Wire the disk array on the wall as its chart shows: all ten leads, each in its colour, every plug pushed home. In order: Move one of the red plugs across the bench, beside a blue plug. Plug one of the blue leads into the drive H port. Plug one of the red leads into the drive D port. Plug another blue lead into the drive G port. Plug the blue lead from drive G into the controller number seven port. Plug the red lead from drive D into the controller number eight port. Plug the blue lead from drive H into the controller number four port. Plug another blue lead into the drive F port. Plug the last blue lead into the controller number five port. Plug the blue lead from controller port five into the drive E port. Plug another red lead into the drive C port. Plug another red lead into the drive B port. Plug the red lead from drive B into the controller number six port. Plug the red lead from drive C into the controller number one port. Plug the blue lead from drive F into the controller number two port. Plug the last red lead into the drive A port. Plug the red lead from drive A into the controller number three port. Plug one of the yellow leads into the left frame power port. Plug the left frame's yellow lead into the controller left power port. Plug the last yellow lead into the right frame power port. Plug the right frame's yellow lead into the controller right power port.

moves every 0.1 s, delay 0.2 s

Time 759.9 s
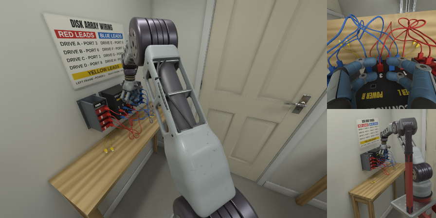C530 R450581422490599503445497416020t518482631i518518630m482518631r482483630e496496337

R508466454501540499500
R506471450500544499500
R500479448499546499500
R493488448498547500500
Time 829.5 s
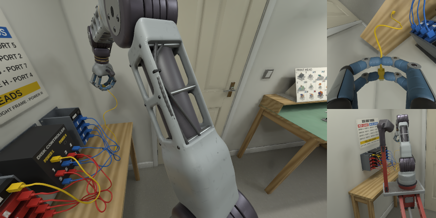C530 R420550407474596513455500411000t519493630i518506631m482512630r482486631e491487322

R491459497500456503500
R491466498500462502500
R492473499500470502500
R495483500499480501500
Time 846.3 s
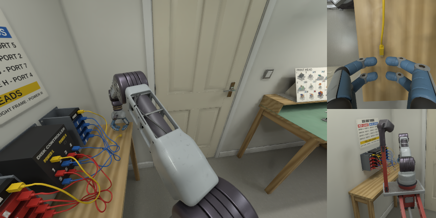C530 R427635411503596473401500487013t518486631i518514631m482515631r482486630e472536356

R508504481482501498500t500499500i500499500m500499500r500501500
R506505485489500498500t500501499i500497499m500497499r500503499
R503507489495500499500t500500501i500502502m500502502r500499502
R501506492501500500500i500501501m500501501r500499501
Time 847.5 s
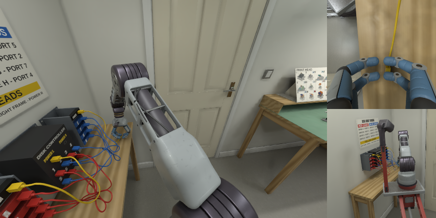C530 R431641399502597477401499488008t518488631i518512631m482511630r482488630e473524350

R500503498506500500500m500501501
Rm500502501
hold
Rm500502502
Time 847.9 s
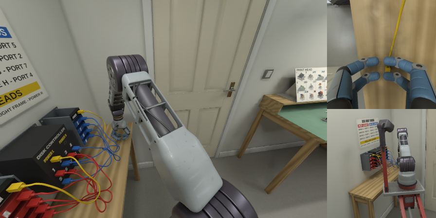C530 R431642398501599487401500488008t518488631i518512631m482511629r482488630e473520347

Rm500502502
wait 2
R500501498499501500500m500503503
R500501497499502501500
R499501496500504501500
R498502496500505502500
R497502496
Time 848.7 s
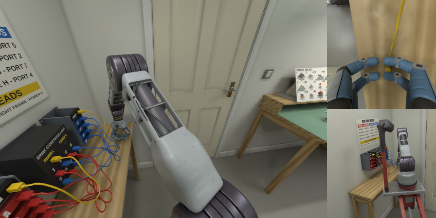C530 R431642397500599486401498490008t518488631i518512631m482512630r482488630e473519346

R497502498
R497501499
R497501500499500499500m500504503
R496501500
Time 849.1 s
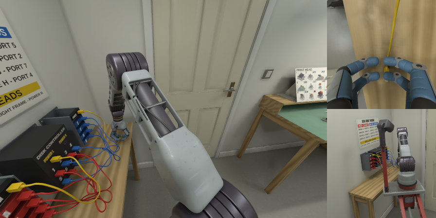C530 R430642396498599487400497494008t518488631i518512631m482511630r482488630e473518346

R496501499499499499500m500505504
R497500499
R497501499500498499500
R497501499500498499500m500505503
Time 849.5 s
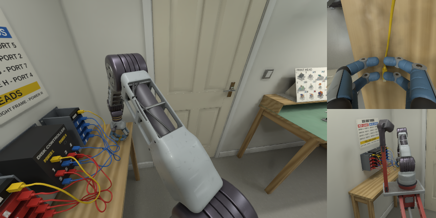C530 R429642396499599486400498493008t518488631i518512631m482511630r482488630e472519346

R496501499500497500500
R497502499499497500500
R496503499499497501500
R497503499499497501500
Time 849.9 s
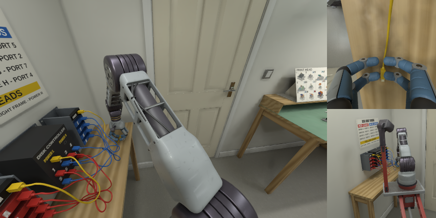C530 R428641396500599487401498490008t518488631i518512631m482513631r482488630e471519346

R497503500499497502500m500500501
R497502500499498503500m500497498
R497503500499499504500m500496497
R498503500500499504500
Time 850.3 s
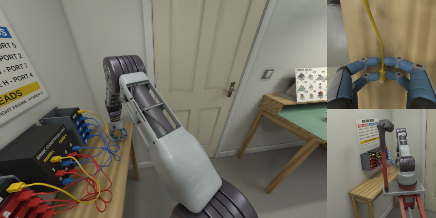C530 R426642396498599486401496486008t518488631i518512631m482516633r482488630e471520346

R499503500500499503500m500496498
hold
R500502500499500501500m500496498
hold
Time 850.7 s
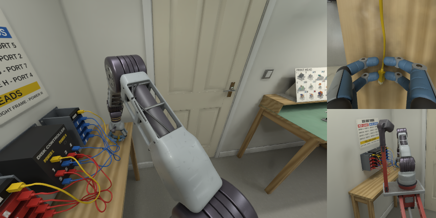C530 R425643396494599486402492485008t518488631i518512631m482514631r482486630e472520346

Rm500496498r500503501
hold
Rr500504500
hold
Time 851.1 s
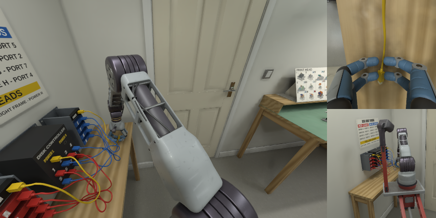C530 R426643396493599485402491485008t518488631i518512631m482512630r482485632e472520347

Rr500505498
Rm500499501
Rr500505497
R500500500498499499500
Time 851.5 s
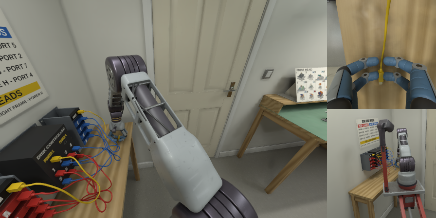C530 R426643396493599485402491485008t518488631i518512631m482511629r482487632e472520347

R500500500493499498500m500499501r500505497
R500499501487499497500m500499501
R500498502482499496500r500504497
R499499502481498496500m500499501r500504497
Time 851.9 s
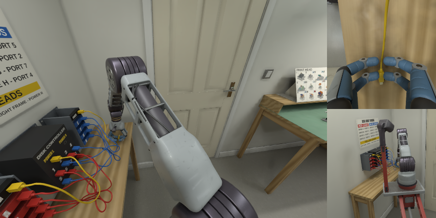C530 R426643396495598479402492485008t518488631i518512631m482511630r482488631e472524349

R499499502484499497500r500504497
R500499501489499498500
Rm500498499
hold
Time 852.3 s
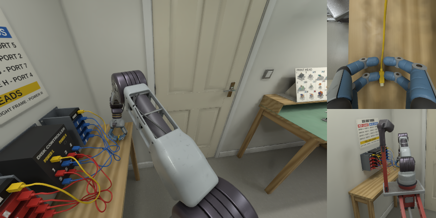C530 R426642396500590457401493485008t518488631i518512631m482513632r482489630e471537356

Rm500498498r500503499
hold
R501500501499497499500t500497500i500503500m500502498r500499500
R502499501498491498500t500493500i500507500m500506498r500494500
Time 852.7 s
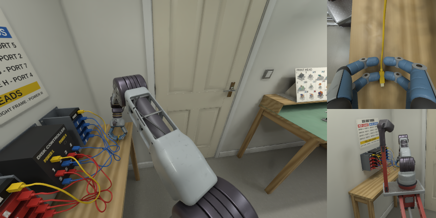C530 R426642396500589455401493484008t518488631i518512631m482513631r482489630e470538356

R504498502499483497500t500493500i500507500m500507499r500491500
R506497502502475496500
R506500502506475497500m500503501r500496501
R505502501512483502500m500501501
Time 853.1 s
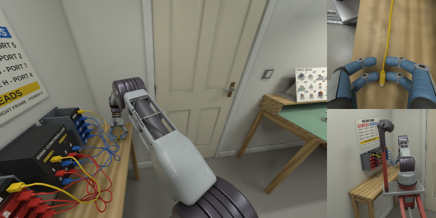C530 R427641396511588455405495468021t518481631i518518631m482519630r482483630e467542355

R503503500516491507500
R501503499517497509500
R500506500517499510500
R501506500516500510500
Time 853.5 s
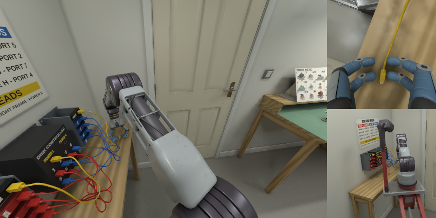C530 R429642397515595474415499448023t518480631i518519631m482520631r482480630e468529349

R501506499514500508500
R500505499511501506500
R499504500507500505500
R500503500504500503500
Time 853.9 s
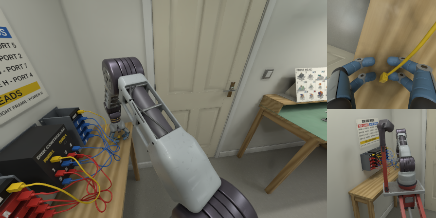C530 R429645398502600496415500448023t518480631i518519631m482520631r482480630e470519344

hold
hold
R500501500
hold
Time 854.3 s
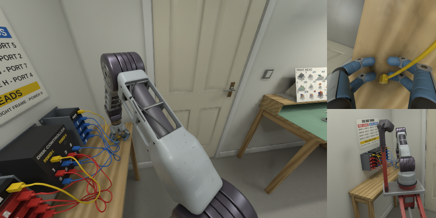C530 R429646398500600500415500448023t518480631i518519631m482520631r482480630e471518344

hold
Rm500499500
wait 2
R499500500499504500500
R498500499499509499500
R496499499498517499500
R494498498496522498500
R494496499494523498500
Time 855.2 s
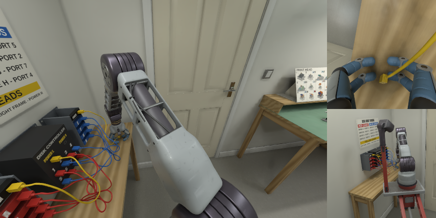C530 R428646397501600499410500455023t518480631i518519631m482519630r482480630e470518344

R495493500491519498500
R497489502486512497500
R498485503481505497500
R499483504479500497500
